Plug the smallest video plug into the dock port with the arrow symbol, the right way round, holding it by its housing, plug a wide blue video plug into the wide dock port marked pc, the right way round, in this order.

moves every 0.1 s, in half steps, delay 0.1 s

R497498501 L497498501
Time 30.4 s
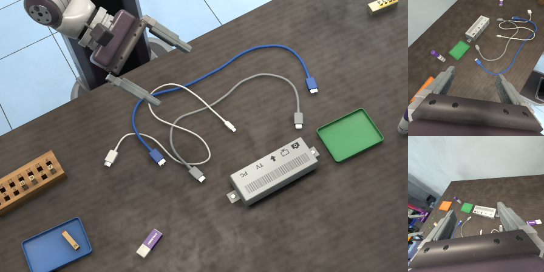C564 R472727387580551467449527418094e411636431 L549763464483573434418526550094e532657508

R497504501 L497502501
R497516501e500518500 L497516501e500518500
R498532499e500534500 L498532499e500536500
R498546499e501546498 L498546499e501548498
R497552501e504552493 L498552499e504552499
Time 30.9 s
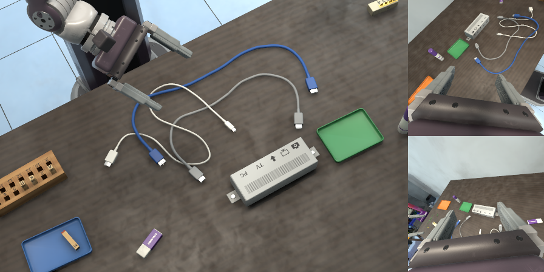C564 R472732387580551467449527418094e411640431 L549769463483573434418526550094e533661508

R497548501e501548496 L497548501e503550499
R497542501e500546500 L497542501e500544500
R496540501e500544500 L497540501e500542500
R496536501e499540502 L497534501e498538499
R497524501e496530507 L497522501e496526501
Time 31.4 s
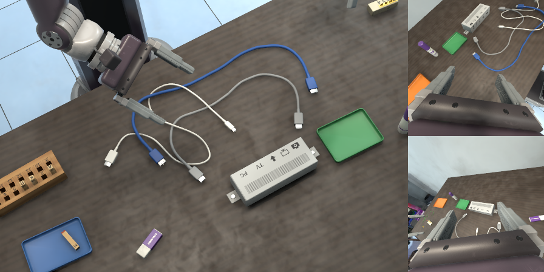C564 R472745387580551467449527418094e412652431 L549781463483573434418526550094e533674508

hold
R497498501
hold
hold
hold
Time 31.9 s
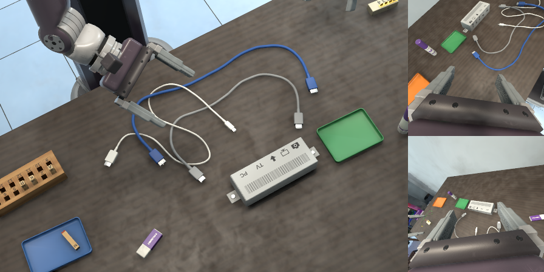C564 R472747387580551467449527418094e411656432 L549783464483573434418526550094e533677508

R498500499512510496500
R500502500527522490497
R502504501539534486500
R503504499547540484496
R503506499553544482500
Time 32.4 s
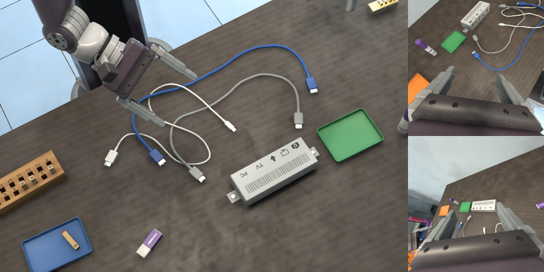C564 R473748387577552464439547437089e412656432 L549783464483573434418526550094e533677508

R503506499555548480500
R503508499556550479500
R502508501556552477495
R502508501554552476500
R502506501554552476500
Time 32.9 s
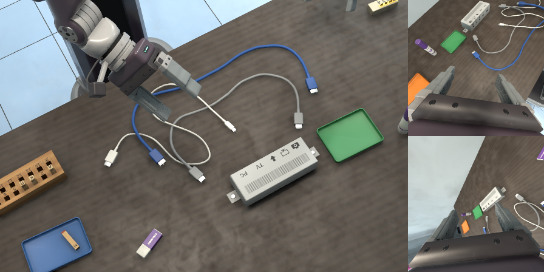C564 R474750386571557458437578500084e416654432 L549783464483573434418526550094e533677508

R502508501553552475500
R502508501553554475495
R504510501552554477500
R503512503549556479496
R504516506549556480500
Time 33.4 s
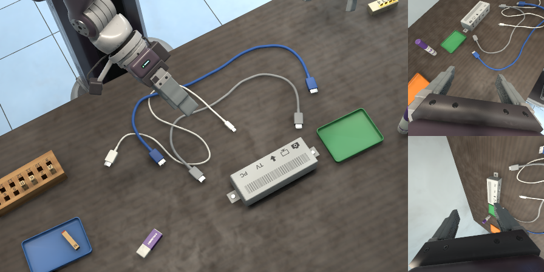C564 R475753386562564455471573562075e420653433 L549783464483573434418526550094e533677508

R509522510547556484489
R518542521547546499500
R530560535546530515488
R537578546542512531500 L500498500
R539586553538496538489
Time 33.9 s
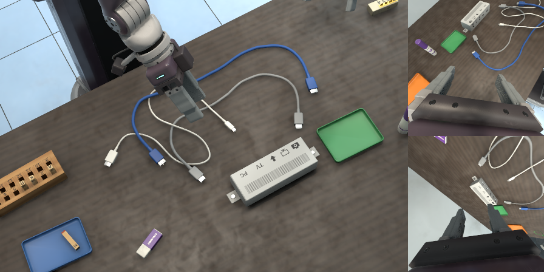C564 R481764392545581463505539592052e429656434 L549783464483573434418526550094e533677508

R536590556533488539500
R530590556530492537493
R522576547528520529500
R515560537528552518497
R508546526521570511500
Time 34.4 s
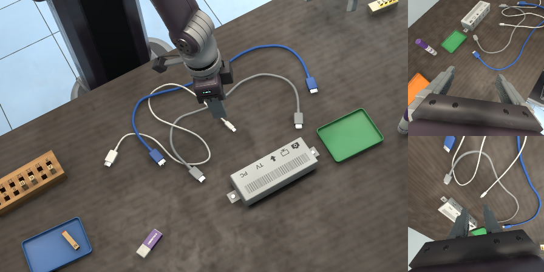C564 R490787405515598489504510599031e447671431 L549783464483573434418526550094e533677508

R504534518516576508500
R504528514513578504500
R503530511509574503497
R499542508505554504500
R499554504504532501500
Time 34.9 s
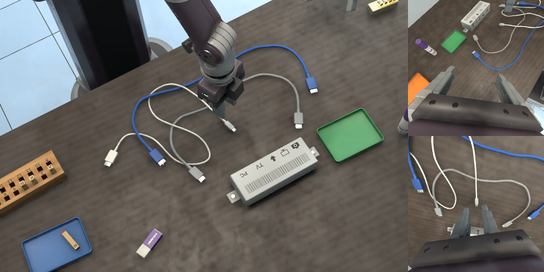C564 R492797409504600496565500576028e454682431 L549783464483573434418526550094e533677508

R499552502502514501500
R497540501
R496522501499500497500
hold
hold
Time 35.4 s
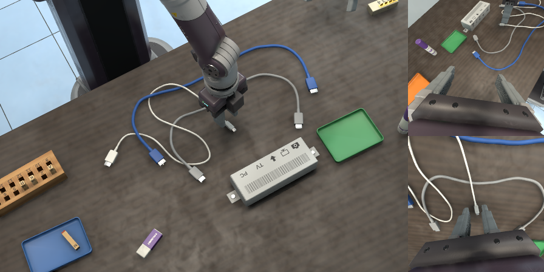C564 R492808409503600497572500569028e458692429 L549783464483573434418526550094e533677508

hold
hold
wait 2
R496496501
hold
hold
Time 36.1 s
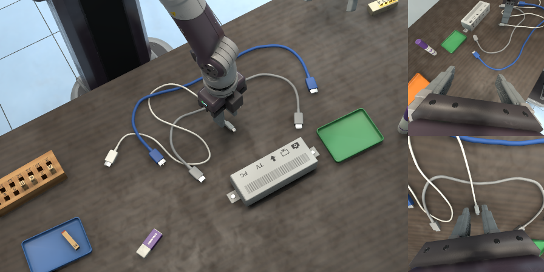C564 R492807409504600497572500569028e457692429 L549783464483573434418526550094e533677508

hold
R501516498498500499500
R503532497497500501500
R501536498497500501500
R498528499
R497516501
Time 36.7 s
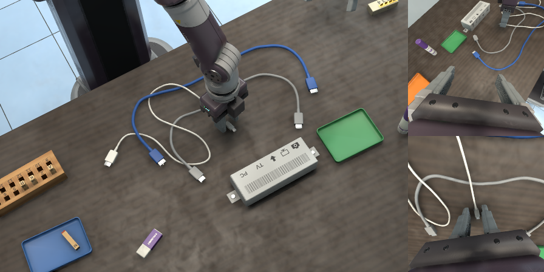C564 R492814409503600496572501569028e459697429 L549783464483573434418526550094e533677508

R497506501
hold
hold
R498498499500500500472
hold
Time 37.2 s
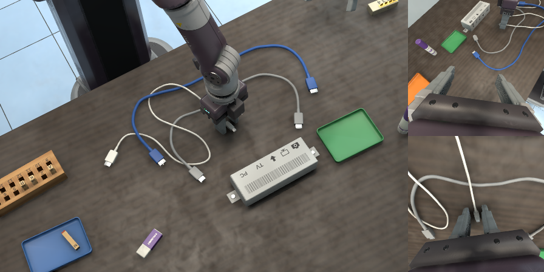C564 R493815409503600495572501569025e459699429 L549783464483573434418526550094e533677508

hold
hold
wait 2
R497486501501502498500
R501472498499504497500
R515468488498508499500
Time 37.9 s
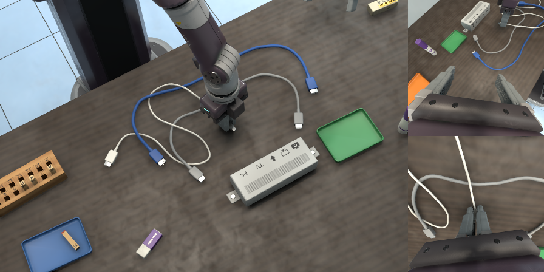C564 R493814409504600495573501569010e459698429 L549783464483573434418526550094e533677508

R531474477496514499500
R548488463495520496500
R559498456492526493500
R556504458492524493500
R546506463494520494500
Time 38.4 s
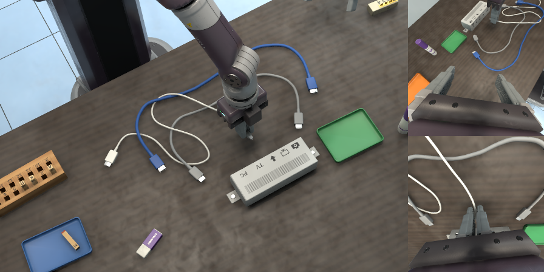C564 R504810400505599490583501555010e460700428 L549783464483573434418526550094e533677508

R530508472495512496500
R515510482
R505506491
R499502497
hold
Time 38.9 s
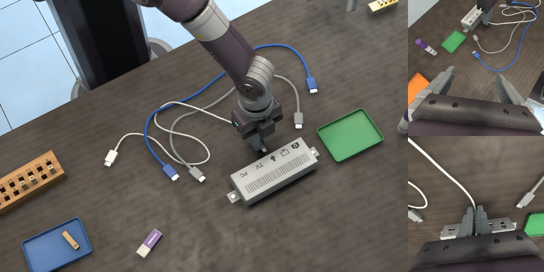C564 R510812395506599487587501549010e462709427 L549783464483573434418526550094e532677508

hold
R499498497503500499500
R502498494
R503498492504502499500
R503498492
R503498491
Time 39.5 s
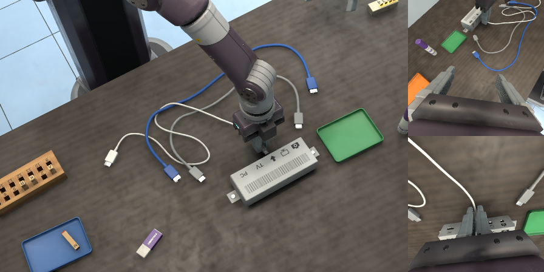C564 R511812394506599490588500548010e462710426 L549783464483573434418526550094e533677508

R503498491
R503498491
R503498491
R504498489498500499500
R506498487
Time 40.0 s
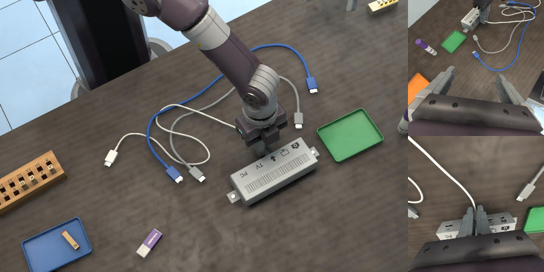C564 R512812392506599490588500548010e461713425 L549783464483573434418526550094e533677508

R508498484
R508498482497500497500
R510498478
R510498478
R498500499498500499500
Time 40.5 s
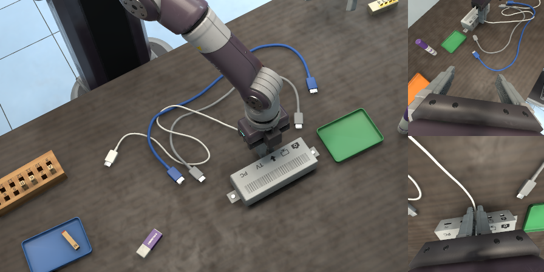C564 R513812390505599491588500548010e461716424 L549783464483573434418526550094e533677508

R499500497497500497500
hold
R499498497
hold
hold
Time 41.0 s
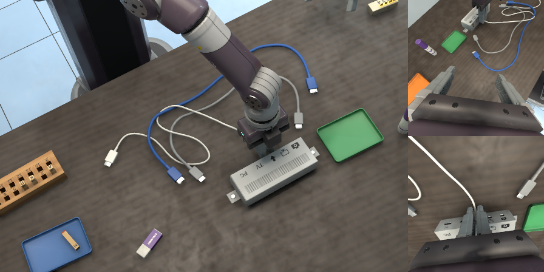C564 R513812390506599490587500548010e461715424 L549783464483573434418526550094e533677508

R497498501496500499500
R494498504
hold
R494498506
hold
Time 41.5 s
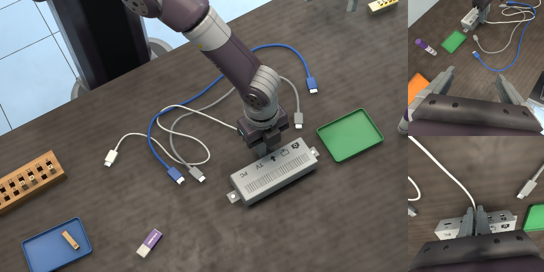C564 R513812390507599488588500548010e461713425 L549783463483573434418526550094e533677508

hold
R495498503502500501510
R496498501
R498496499
hold
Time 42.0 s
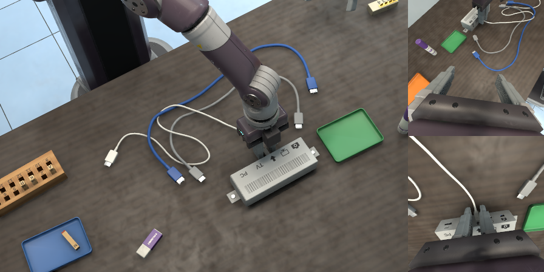C564 R513812390506599489588500548020e461713425 L549783464483573434418526550094e532677508

hold
hold
hold
hold
R492484504
R485468506
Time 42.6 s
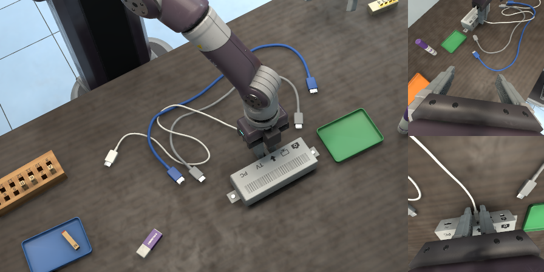C564 R513812390506599489588500548020e461714425 L549783464483573434418526550094e533677508

R468454506500496500500
R446448505503492503503
R420456494504490506500
R401472481504488506504
R393488473506488506500
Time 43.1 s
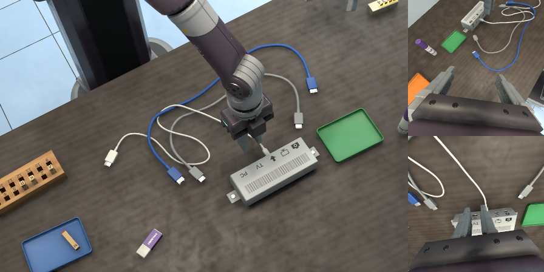C564 R502802391506599490585501553023e457696423 L549783464483573434418526550094e533677508

R393498468506488506504
R391502466506486506500
R393502466507486504500
R403508469507488504500
R418518475505490504500
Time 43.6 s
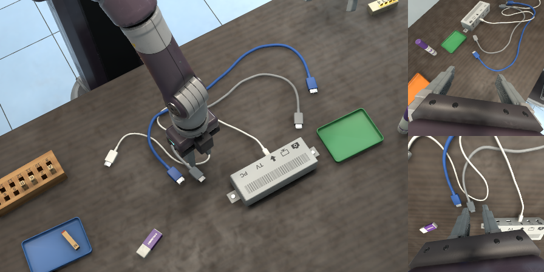C564 R475801383503600496578501563030e444687414 L549783464483573434418526550094e533677508

R448530487503492503500
R477534494502494501503
R494522498
hold
R497498501499500502500
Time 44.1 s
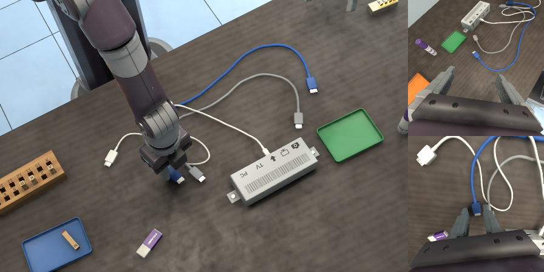C564 R463808379501600499573499568033e439692408 L549783463483573434418526550094e533677508

R497498501
hold
hold
hold
R497516501500500500496
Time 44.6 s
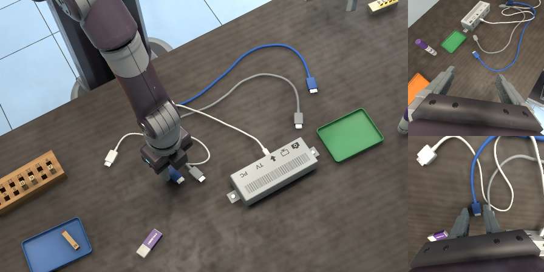C564 R463808379500600499573500568033e440692408 L549783463483573434418526550094e533677508

R497532501
R497536501
R500526500
R497516501
hold
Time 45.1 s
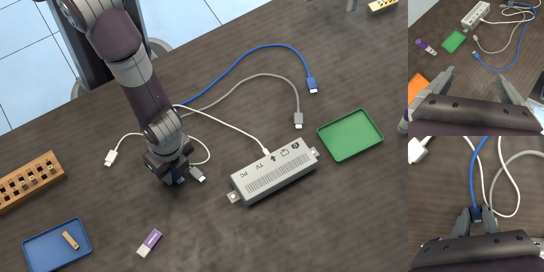C564 R463815379500600499573500568029e441698407 L549783463483573434418526550094e533677508

R497500501
hold
R498498499500500500471
hold
hold
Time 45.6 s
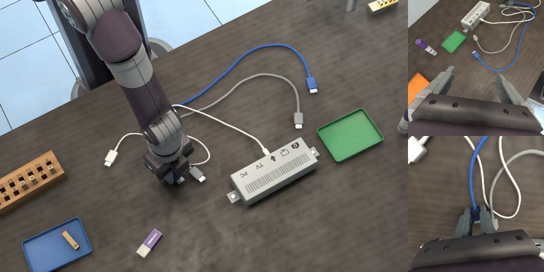C564 R463815379500600499573500568020e441699407 L549783464483573434418526550094e533677508

hold
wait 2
R497484501
R499464502500502500500
R502442501
R508432503500504500500
